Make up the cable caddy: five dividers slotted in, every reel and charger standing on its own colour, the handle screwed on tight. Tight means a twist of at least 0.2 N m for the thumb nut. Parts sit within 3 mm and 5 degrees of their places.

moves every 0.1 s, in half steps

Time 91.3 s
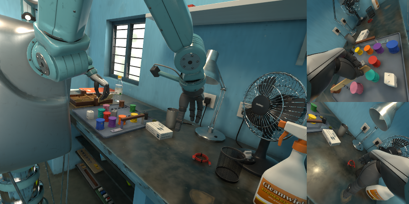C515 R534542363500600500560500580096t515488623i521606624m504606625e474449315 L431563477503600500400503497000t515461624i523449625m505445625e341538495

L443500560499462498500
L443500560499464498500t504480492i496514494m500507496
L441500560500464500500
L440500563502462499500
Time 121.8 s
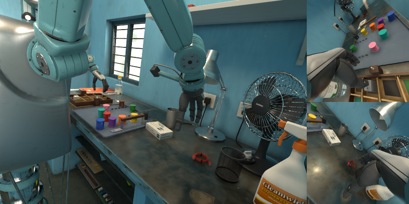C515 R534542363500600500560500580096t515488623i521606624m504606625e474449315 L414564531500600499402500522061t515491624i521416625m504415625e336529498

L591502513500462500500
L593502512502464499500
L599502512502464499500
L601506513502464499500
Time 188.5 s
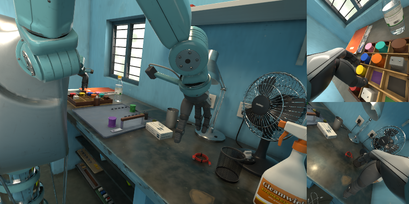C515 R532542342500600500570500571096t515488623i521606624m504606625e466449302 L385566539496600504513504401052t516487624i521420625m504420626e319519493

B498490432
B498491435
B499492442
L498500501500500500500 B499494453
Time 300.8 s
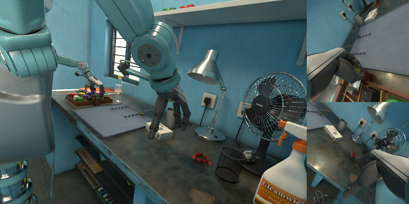C515 R517542346500600500571500571096t515488623i521606624m504606625e451449306 L410573521501600500400501497017t516468624i521440623m503431626e317513504

hold
L500502500501502502500
hold
hold
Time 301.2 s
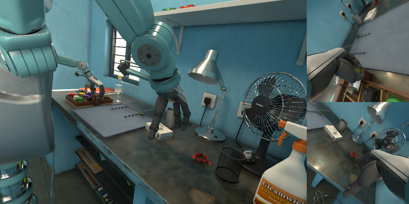C515 R517542346500600500571500571096t515488623i521606624m504606625e451449306 L410573521500600500400500498017t516468624i521440623m503431626e317513505

L501500506500466500500
L501500513500430500500m501502499
L502498514500414500500e499512498
L501498513500410500500e516528502
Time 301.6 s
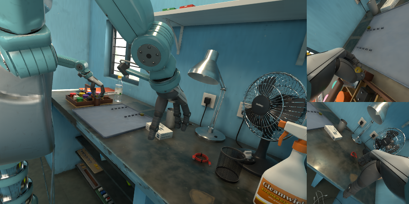C515 R517542345500600500571500571096t515488623i521606624m504606625e451448306 L410573522500600499408499460019t515469624i522438624m504431626e317514504

L501500513500404500500t500499499i499503499
L497500514502394499500
L495498513503386501500t500498499i499504498m499501500
L494498507503384501500m499499501e591518515
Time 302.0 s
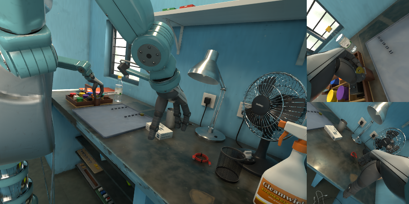C515 R517542346500600500571500571096t515488623i521606624m504606625e451449306 L410573524500600499460499408022t515472624i521437624m504433625e327520506

L494498502503410501500t500494499i499506498e576506510
L498498501503456501500t501492498i500506498
L498500501500488500500t503491498
L498500501t504490498i500507498
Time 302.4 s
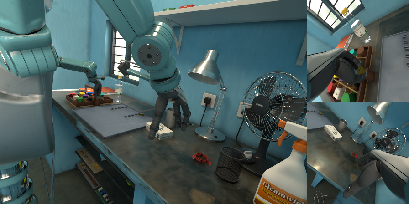C515 R517542346500600500571500571096t515488623i521606624m504606625e451449306 L410573525500600500500500400023t513473624i522438623m503432626e336520508

Lt505489498i499507498
L500500500t505495498i499501499m500496499
L501500497t505497499i499498500m501496499
L502500495t505498499i499495501
L504500494t505499500i499495501m501500500
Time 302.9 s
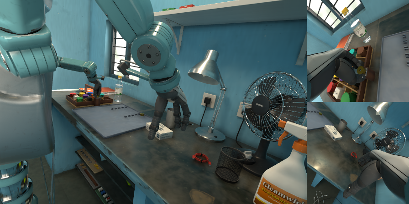C515 R517542346500600500571500571096t515488623i521606624m504606625e451449306 L410573524500600500500500400027t515473623i521435624m504428625e337521508

L502500495t503500500i499495501m500501500
Lt501501500i500496501
Lt498504501
Lt497504501
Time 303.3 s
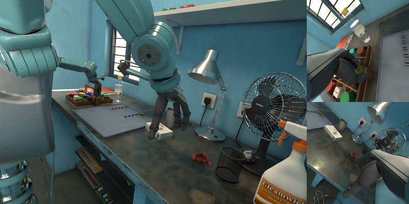C515 R517542346500600500571500571096t515488623i521606624m504606625e451449306 L410573524500600500500500400030t518474624i521429625m504429625e337521508

hold
hold
Lt499495500i501505500m500505500
L502500499t500489500i500511500m500510500
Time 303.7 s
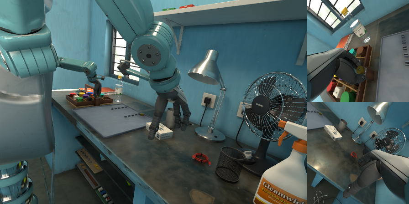C515 R517542346500600500571500571096t515488623i521606624m504606625e451449306 L410573524500600500500500400027t515474624i521432625m504432625e337521508

Lt500496499i500502499m500501500
Lt501488497i500507498m500501499
Lt503477491i499515494m500505497
Lt503471488i499520493m500508497
Lm500508497
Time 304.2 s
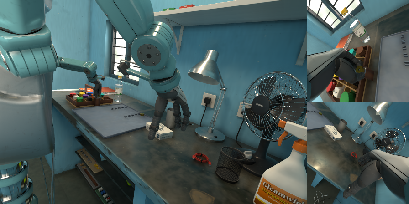C515 R517542346500600500571500571096t515488623i521606624m504606625e451449306 L410573523500600500500500400018t516468623i521434625m504435624e337521508

Lt503472488i499522492m501510496
hold
Lm501509497
Lm500509497
hold
L498498501500510500500
L498498501500528500500
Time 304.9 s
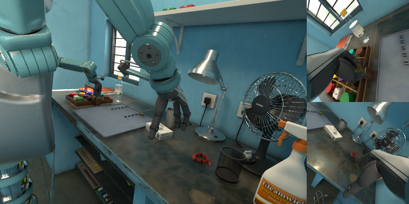C515 R517542346500600500571500571096t515488623i521606624m504606625e451449306 L410573523500600500495500400018t517468624i521435625m504436624e336521508

L498500501500540500500
L498500501500544500500
L500498500500546500500t499471487
L501498502500546500500
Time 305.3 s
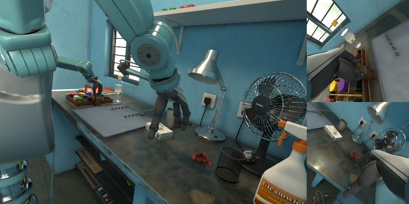C515 R517542346500600500571500571096t515488623i521606624m504606625e451449306 L409573524500600500464500407016t518468623i520434625m504439624e328519507

L502498499500536500500t498474489i500520493m501504498
L504498498499520498500t498473489i500521493
Lt498472488i500523492
hold
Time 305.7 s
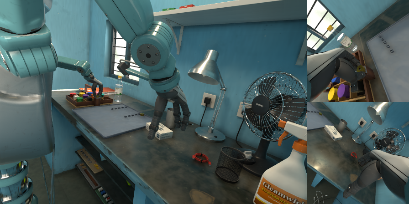C515 R517542346500600500571500571096t515488623i521606624m504606625e451449306 L409573524500600500452500412016t518468623i519434625m504439623e324518506

L506498498500500500500m500504498
hold
hold
L504500498500512500500
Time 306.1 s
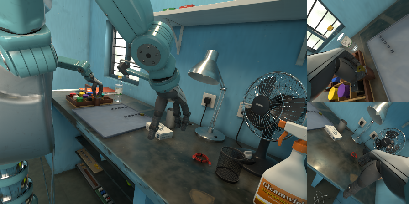C515 R517542346500600500571500571096t515488623i521606624m504606625e451449306 L409573524500600500452500412016t518468623i519434625m504439623e324518506

L504500498500522500500t497472488i501523491
L504498498500526500500
L506498498499524498500
L506500498499516498500
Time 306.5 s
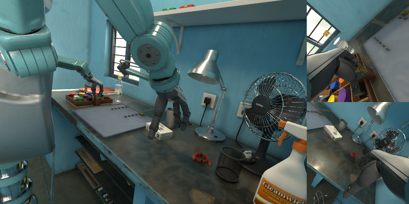C515 R517542346500600500571500571096t515488623i521606624m504606625e451449306 L409573524500600501439501421016t518468623i521434625m504440623e321517505

hold
hold
L502500499500500500500t495472488m501502499
hold
L502500499
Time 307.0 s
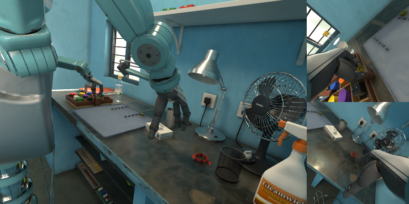C515 R517542346500600500571500571096t515488623i521606624m504606625e451449306 L409573524500600501439501421016t517468623i522434625m505440623e321517505

hold
L500500500500500500500
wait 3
Lt498473489i499522492
Lt497487496i499511497m500501500
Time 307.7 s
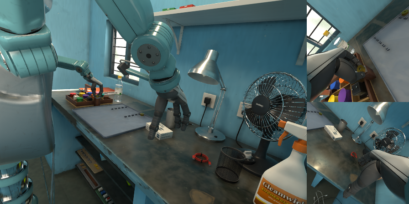C515 R517542346500600500571500571096t515488623i521606624m504606625e451449306 L409573524500600501440501420016t517468623i522434625m505440623e321517505

Lt499500500i499500500m500499500
Lt500501500i500499500
Lt500501500i501499500m500498500
Lt500501500i500498500m500498500
Lt499502500i500497500m500496500
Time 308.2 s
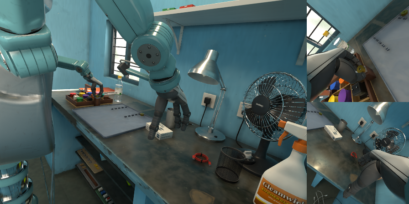C515 R517542346500600500571500571096t515488623i521606624m504606625e451449306 L409573524500600501439501421021t517471624i522431626m505437623e321517505

Lt498507500i500495500m500492501
Lt498507500i500497499
Li499500499m500495501
Li499501500
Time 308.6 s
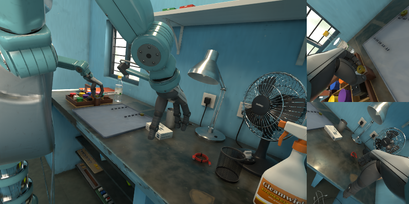C515 R517542346500600500571500571096t515488623i521606624m504606625e451449306 L409573524500600501439501421034t516477624i522428625m505430624e321517505

hold
Lm500500501
Li500501500
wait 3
L502484499498502501500
L506460498498504501500
